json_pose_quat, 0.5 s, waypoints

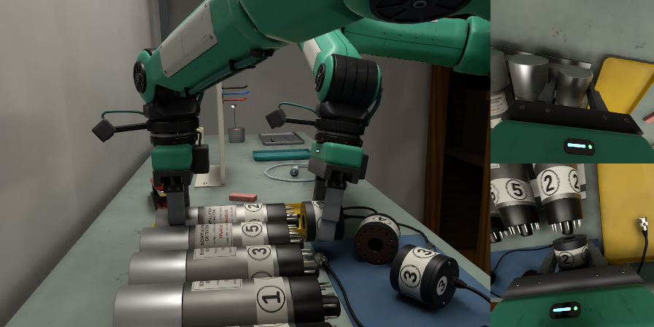R 480 113 43, 18 16 -97, 18 -97 -13, 57. L 677 149 55, -1 -1 -100, 18 -98 1, 57. Camera 503 716 269, 14 -97 -21, -99 -13 -3
{"right": {"position": [0.480, 0.113, 0.043], "rotation": [0.074, -0.989, -0.085, -0.096], "gripper": 0.057}, "left": {"position": [0.677, 0.149, 0.055], "rotation": [0.004, 0.996, 0.088, -0.004], "gripper": 0.057}}

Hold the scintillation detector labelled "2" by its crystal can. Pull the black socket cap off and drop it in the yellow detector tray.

{"right": {"position": [0.488, 0.100, 0.097], "rotation": [0.068, -0.989, -0.086, -0.096], "gripper": 0.047}, "left": {"position": [0.678, 0.150, 0.055], "rotation": [0.003, 0.996, 0.088, 0.000], "gripper": 0.048}}
